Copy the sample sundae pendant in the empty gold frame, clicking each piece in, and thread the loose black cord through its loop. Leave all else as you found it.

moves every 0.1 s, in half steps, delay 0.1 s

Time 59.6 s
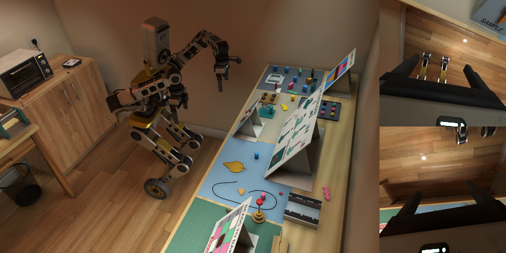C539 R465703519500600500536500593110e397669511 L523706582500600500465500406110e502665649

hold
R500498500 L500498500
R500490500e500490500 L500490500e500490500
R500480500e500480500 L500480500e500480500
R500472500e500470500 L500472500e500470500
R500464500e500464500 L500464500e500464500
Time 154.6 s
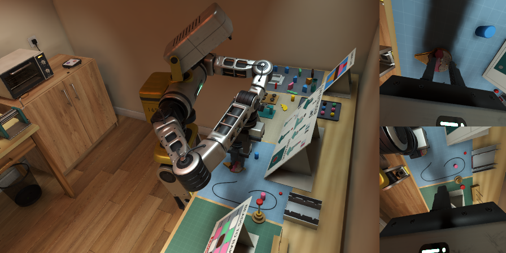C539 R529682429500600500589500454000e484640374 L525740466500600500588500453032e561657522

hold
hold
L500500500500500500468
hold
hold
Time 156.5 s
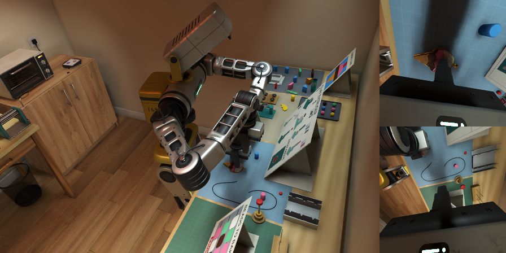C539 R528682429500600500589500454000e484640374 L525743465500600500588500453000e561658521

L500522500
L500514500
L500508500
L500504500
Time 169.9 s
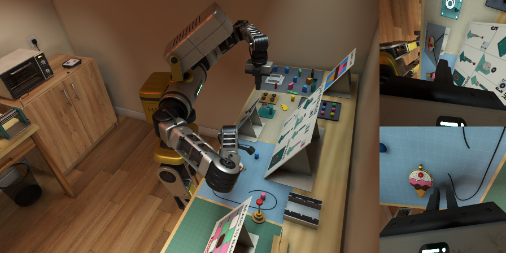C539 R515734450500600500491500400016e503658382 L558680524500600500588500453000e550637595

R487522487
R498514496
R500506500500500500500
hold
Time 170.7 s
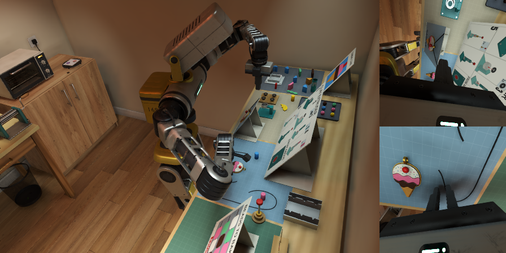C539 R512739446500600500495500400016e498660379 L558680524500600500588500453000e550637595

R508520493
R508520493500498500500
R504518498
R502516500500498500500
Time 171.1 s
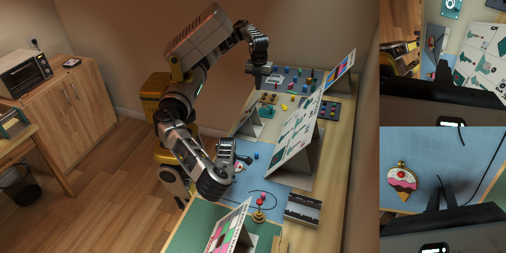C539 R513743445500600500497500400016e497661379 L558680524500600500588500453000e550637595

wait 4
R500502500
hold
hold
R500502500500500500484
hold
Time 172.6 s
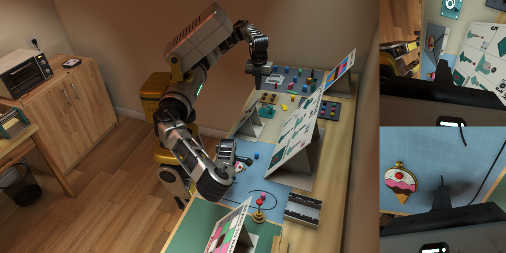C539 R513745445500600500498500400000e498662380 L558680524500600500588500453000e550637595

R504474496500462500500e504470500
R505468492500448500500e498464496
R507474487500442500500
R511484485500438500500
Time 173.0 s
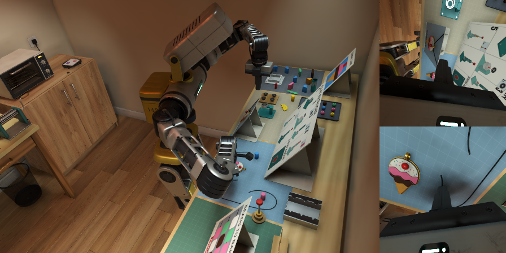C539 R514740444500600500524500403000e498657379 L558680524500600500588500453000e550637595

R515492479500434500500
R515496477500434500500
R515500481500436500500
R517502489500440500500e496502498
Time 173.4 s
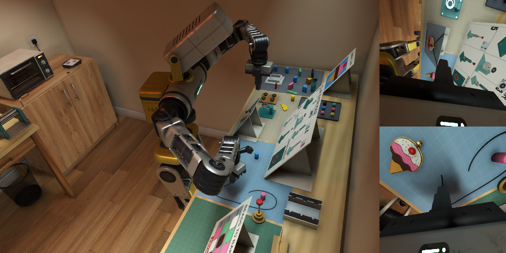C539 R517737440500600500567500426000e496652378 L558680524500600500588500453000e550637595

R525506508500458500500e517510509
R528510526500476500500
R529510542
R527512550500498500500
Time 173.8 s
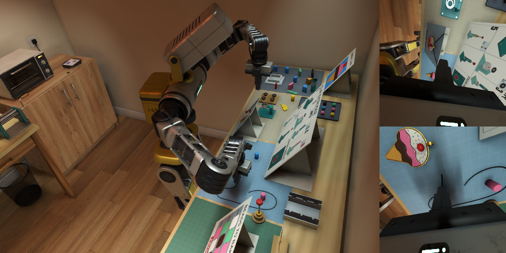C539 R522739441500600500588500452000e499652380 L558680524500600500588500453000e550637595

R521510545
R516506531
R507504516
R502502506
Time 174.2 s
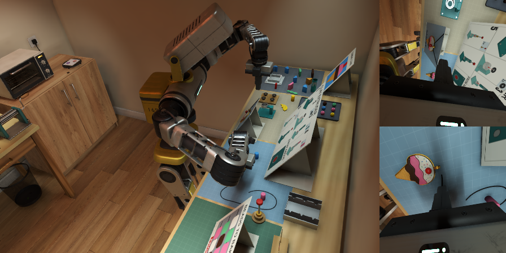C539 R527741450500600500588500452000e509655387 L558680524500600500588500453000e550637595

hold
hold
R496504504500502500500
R495508510
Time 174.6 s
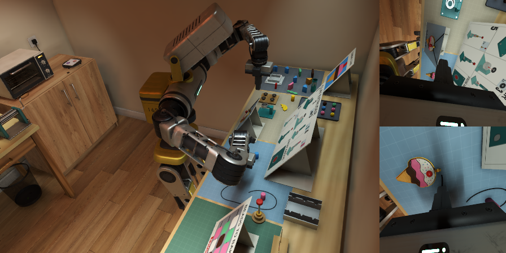C539 R527741451500600500588500452000e510656388 L558680524500600500588500453000e550637595

R497506512500502500500
R503502512
R505502512
R507502510
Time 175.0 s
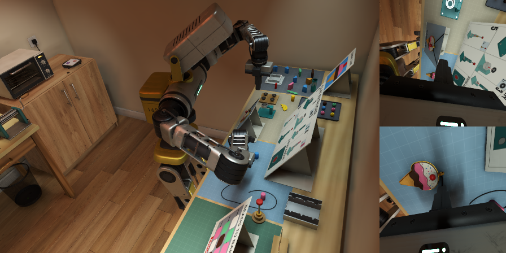C539 R527742454500600500587500451000e512657389 L558680524500600500588500453000e550637595

R507502510
R507502510
R507502510
R507500508
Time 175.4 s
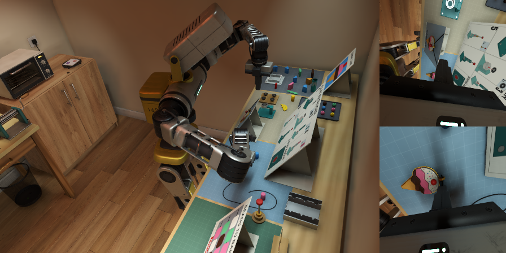C539 R528743456500600500587500451000e513658391 L558680524500600500588500453000e550637595

R504500506
R502500502
hold
hold
R500500500500500500513
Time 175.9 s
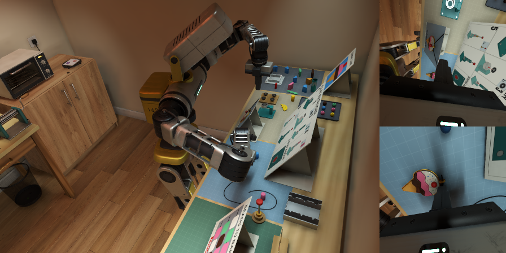C539 R529743457500600500587500451000e514658392 L558680524500600500588500453000e550637595

hold
hold
hold
R498496494
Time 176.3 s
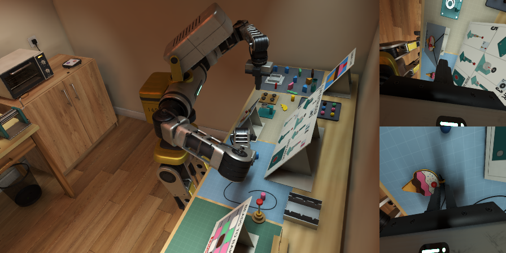C539 R529743457500600500587500451013e514658392 L558680524500600500588500453000e550637595

R493490486
R488488475
R481488461e468478468
R481492459e466482470
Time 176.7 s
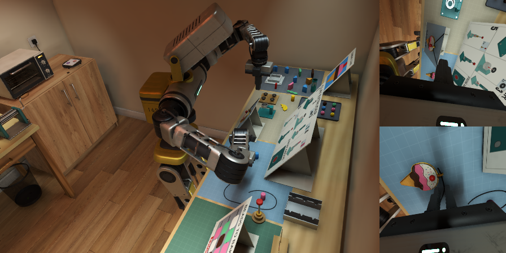C539 R527741453500600500587500451013e512657390 L558680524500600500588500453000e550637595

R486494469
R491496481
hold
R498500498
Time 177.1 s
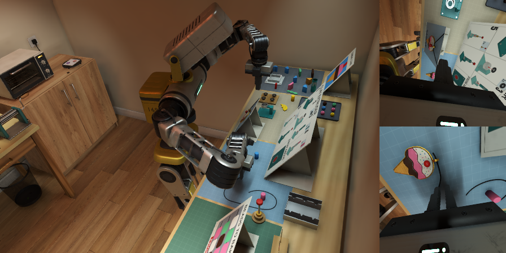C539 R524739447500600500587500451013e505654384 L558680524500600500588500453000e550637595

hold
hold
R500504500500510500500
R500506504500522500500
R498510506500538500500
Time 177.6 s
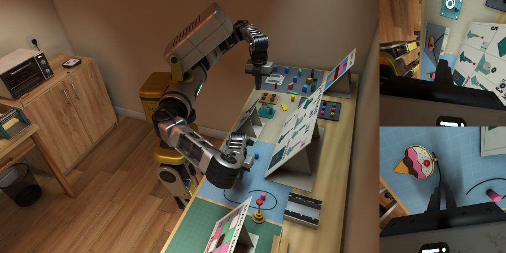C539 R524740447500600500586500449013e505654384 L558680524500600500588500453000e550637595

R497512508500550500500
R497512508500550500500
R496512506500542500500
R498516504500524500500
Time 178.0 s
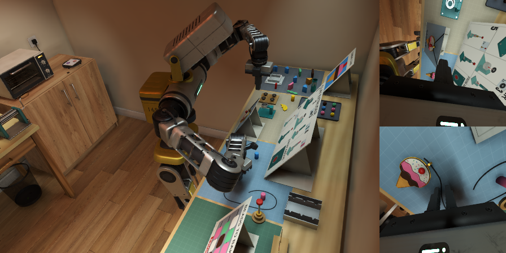C539 R523742448500600500564500423013e505658384 L558680524500600500588500453000e550637595

R500518502500508500500
R498512500500502500500
hold
hold
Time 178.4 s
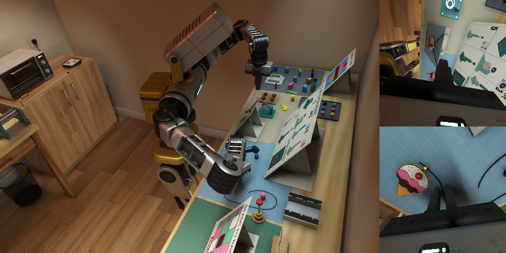C539 R523745449500600500555500416013e505661385 L558680524500600500588500453000e550637595

R498502500500500500487
hold
hold
hold
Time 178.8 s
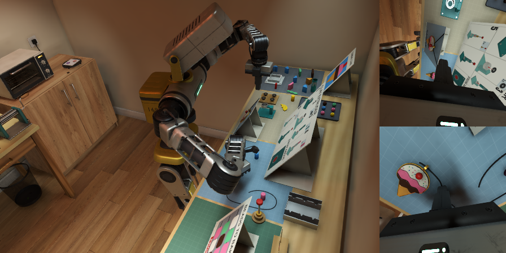C539 R523745449500600500555500416000e505661385 L558680524500600500588500453000e550637595

hold
hold
R504500502500490500500e508492505
R508498505500480500500
R515494511500470500500
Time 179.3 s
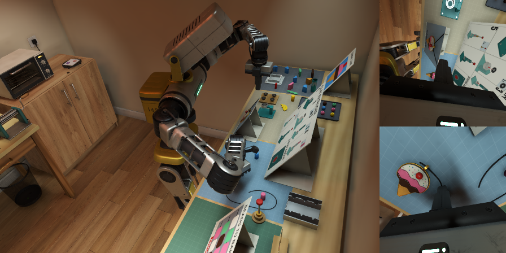C539 R523745449500600500557500418000e506661385 L558680524500600500588500453000e550637595

R515492515500464500500
R515492515500464500500
R515494515500468500500
R513496515500474500500
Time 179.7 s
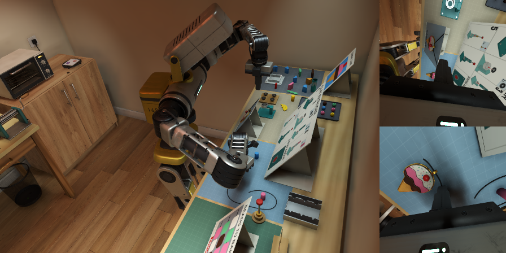C539 R526743452500600500576500434000e510659388 L558680524500600500588500453000e550637595

R513496515500480500500
R511498515500484500500
R509498513500486500500
R507500508500492500500
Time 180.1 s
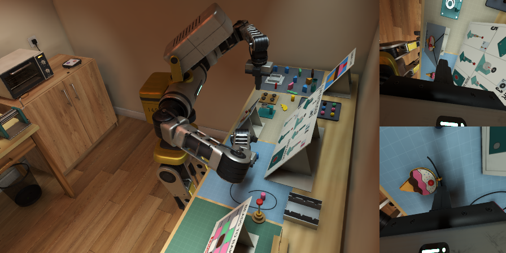C539 R529743455500600500585500448000e514658391 L558680524500600500588500453000e550637595

R502500502
hold
hold
hold
R500500500500500500513
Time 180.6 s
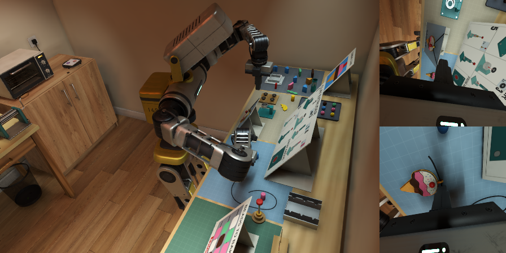C539 R530743456500600500587500451000e514658392 L558680524500600500588500453000e550637595

hold
hold
hold
R500498500
R500488500
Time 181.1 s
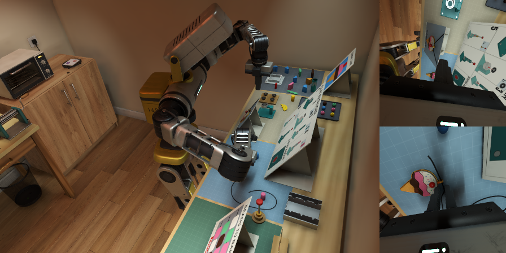C539 R530743456500600500587500451013e514658392 L558680524500600500588500453000e550637595

R502478502e502482502
R509480517e513484511
R516486531e524494526
R518494531
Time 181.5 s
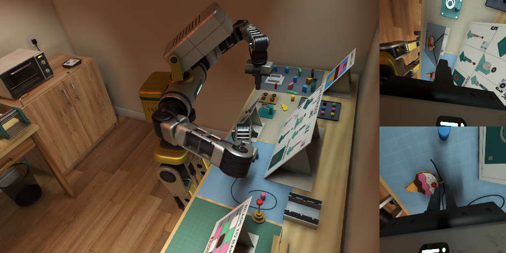C539 R531739459500600500587500451013e515655393 L558680524500600500588500453000e550637595

R514498523
R507500514
hold
R500500500
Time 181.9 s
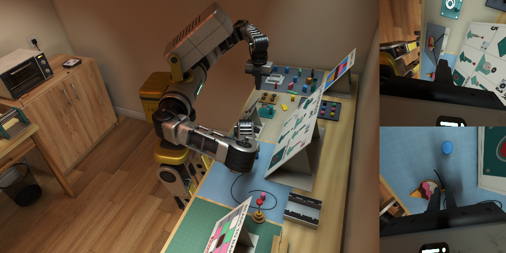C539 R534738463500600500587500451013e519655398 L558680524500600500588500453000e550637595

hold
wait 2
R502502506500492500500
R505504514500484500500
R508508524500472500500
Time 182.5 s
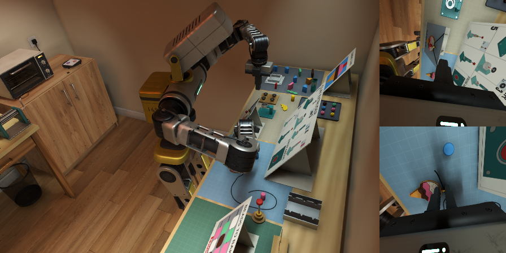C539 R534738464500600500589500455013e520656398 L558680524500600500588500453000e550637595

R510510531500464500500
R510510531500464500500
R508510526500470500500
R505514516500482500500
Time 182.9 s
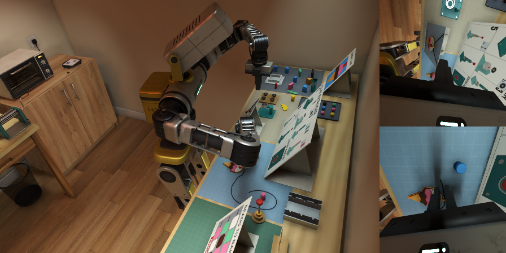C539 R536740470500600500598500478013e524657404 L558680524500600500588500453000e550637595

R503518508500492500500
R500518502
R498516502
R500510500
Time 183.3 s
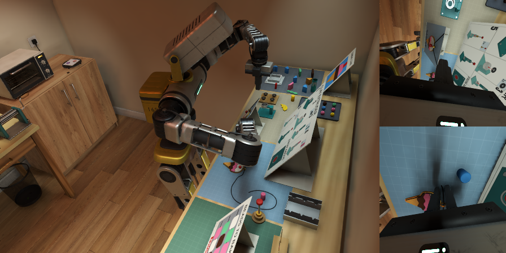C539 R536744472500600499599500484013e525659407 L558680524500600500588500453000e550637595

hold
hold
R502502500500500500487
hold
hold
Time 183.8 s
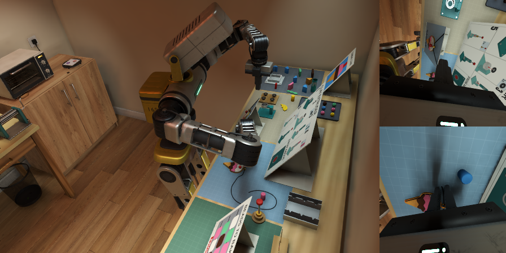C539 R536745472500600500599500484001e525660407 L558680524500600500588500453000e550637595

hold
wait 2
R500490500500502500500
R502474502
R504458506500504500500
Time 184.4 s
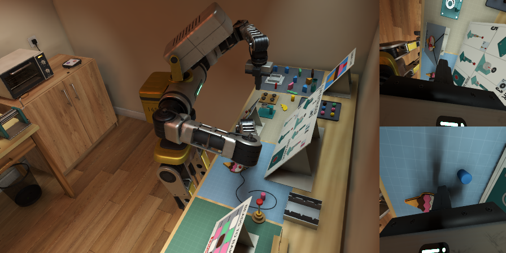C539 R536744472500600500599500484000e525659407 L558680524500600500588500453000e550637595

R507448512500506500500e504466502
R513450521500510500500e509468511
R520458531500514500500
R527474540500520500500
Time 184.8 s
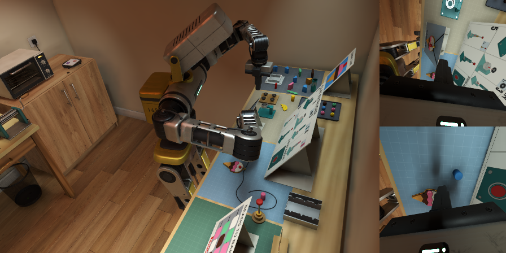C539 R538734475500600500598500479000e526653408 L558680524500600500588500453000e550637595

R531490546500524500500
R531502548500528500500
R531510546500528500500
R524524534500518500500
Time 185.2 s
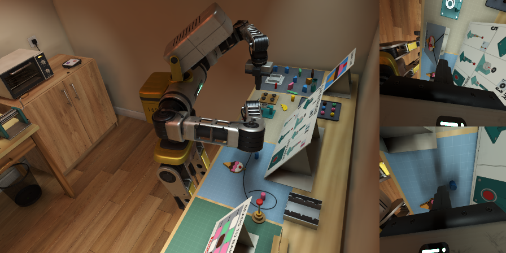C539 R545731484500600500592500462000e530653417 L558680524500600500588500453000e550637595

R516536523500508500500
R509542513500506500500
R507544510
R505538508502502498500
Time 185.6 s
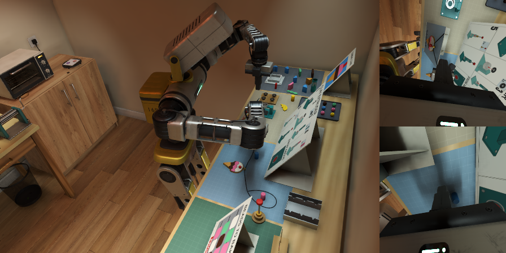C539 R549738490499600499588500453000e532659424 L558680524500600500588500453000e550637595

R502530504502502498500
R500516502
hold
R500500500
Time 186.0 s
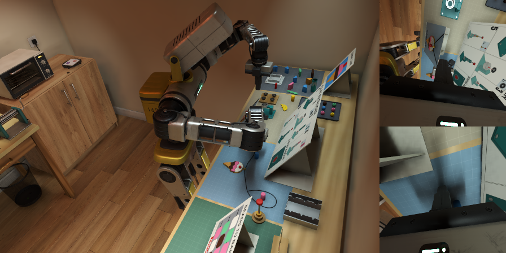C539 R549744491500600500587500451000e532663426 L558680524500600500588500453000e550637595

hold
R500500500500500500516
hold
hold
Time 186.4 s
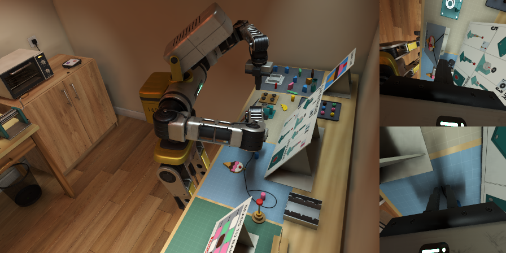C539 R549744491500600500587500451016e532663426 L558680524500600500588500453000e550637595

hold
R500496500
R500484500
R496466498
R488440497
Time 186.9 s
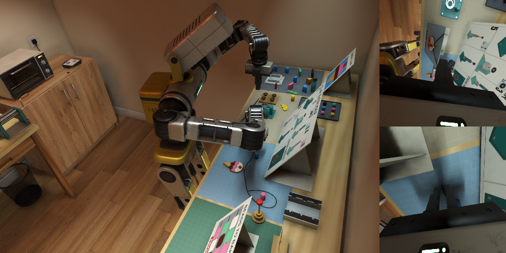C539 R549742491500600500587500452016e532662426 L558680524500600500588500453000e550637595

R478420497
R468408500
R462404503e495438488
R456404507
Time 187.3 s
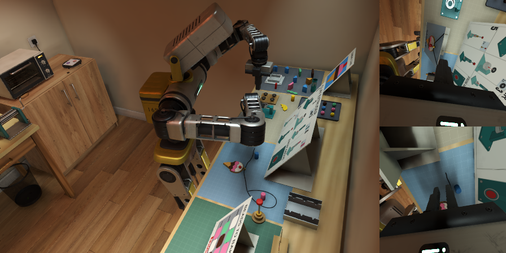C539 R543723491500600501587500451016e532652422 L558680524500600500588500453000e550637595

R451410511
R441424510
R434444508
R444466508
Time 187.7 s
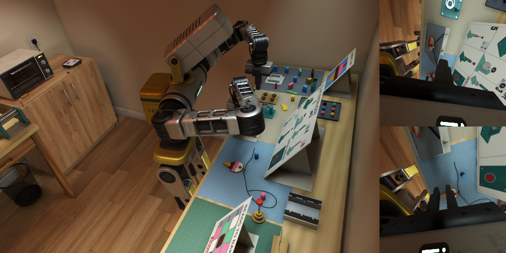C539 R531705493501600500587500451016e530640421 L558680524500600500588500453000e550638595

R462484505
R482494501
hold
hold
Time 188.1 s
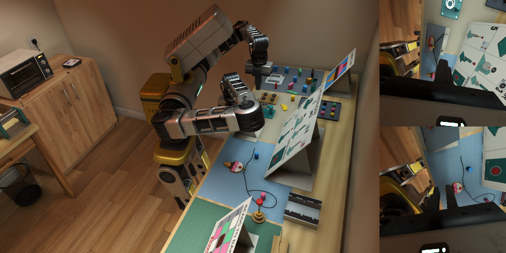C539 R524701494500600500587500451016e530637422 L558680524500600500588500453000e550638595

R500500500500500500540 L500500500500500500540
R500500500500500500540 L500500500500500500540
R500500500500500500540 L500500500500500500540
R500500500500500500540 L500500500500500500540
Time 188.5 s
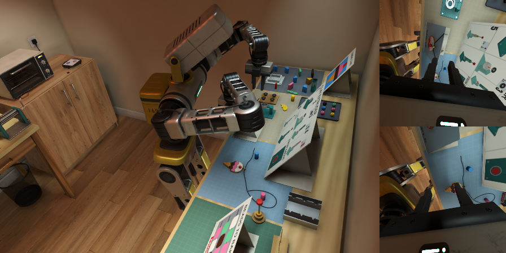C539 R524701494500600500587500451071e530637422 L558680524500600500588500453040e550638595

R500500500500500500533 L500500500500500500540
L500500500500500500540
L500500500500500500530
hold
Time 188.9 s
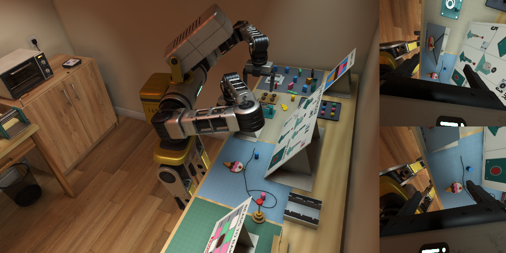C539 R524701494500600500587500451110e530637422 L558680524500600500588500453110e550638595

hold
hold
hold
hold
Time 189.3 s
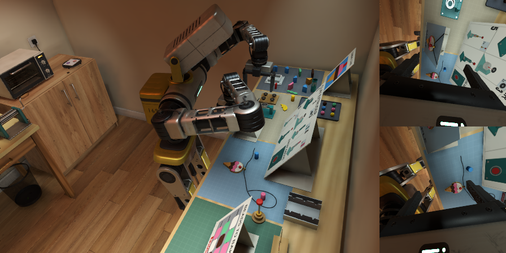C539 R524701494500600500587500451110e530637422 L558680524500600500588500453110e550638595

hold
hold
hold
hold
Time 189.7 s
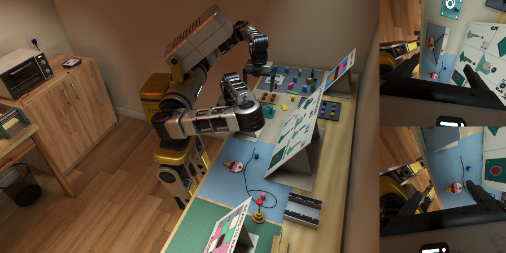C539 R524701494500600500587500451110e530637422 L558680524500600500588500453110e550638595

done
